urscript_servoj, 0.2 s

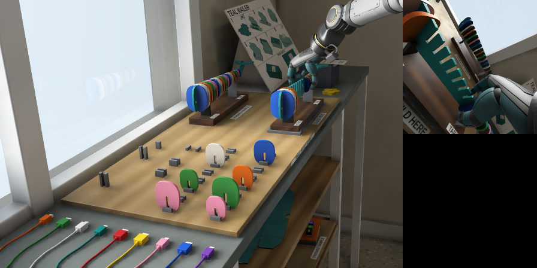R joints 46 39 8 72 18 34 -58, 535 -361 89, 1 -26 -97, 100 0 1, 24, tips 12 14 104, 12 65 105, 5 36 61. Torso joints 517. Base. Camera 167 987 457, 43 -84 -34, -90 -43 -6
servoj([0.8114, 0.6741, 0.1368, 1.2528, 0.3121, 0.5854, -1.0199])
rq_move(180)
set_thumb([0.012, 0.014, 0.104])
set_index([0.012, 0.065, 0.105])
set_middle([0.005, 0.036, 0.061])
set_torso([0.517])
set_base([0.000, 0.000, 0.0000])

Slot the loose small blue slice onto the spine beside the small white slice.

servoj([0.8071, 0.6725, 0.1278, 1.2317, 0.3048, 0.6219, -1.0058])
rq_move(177)
set_index([0.012, 0.064, 0.105])
set_middle([0.005, 0.037, 0.068])
